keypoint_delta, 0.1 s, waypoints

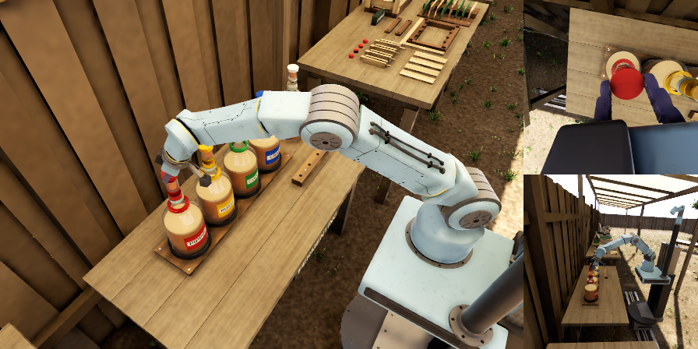R -268 690 625, -46 88 9, 20 0 98, 42. Base. Camera 1050, -2 74 67, 100 3 0

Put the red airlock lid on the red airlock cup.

R500508500502499514497499487 B500500500
